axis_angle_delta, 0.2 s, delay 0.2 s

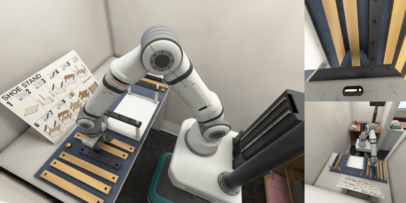R 516 195 885, 0 0 -100, 2 100 0, 27. Base. Camera 198 428 1572, 20 -64 -74, -93 -35 6

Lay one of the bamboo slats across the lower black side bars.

position: 0.0 -0.1 5.3; rotation: -0.01 0.01 -1.00 7.0; gripper: 1.7
base: 0.0 0.0 0.0
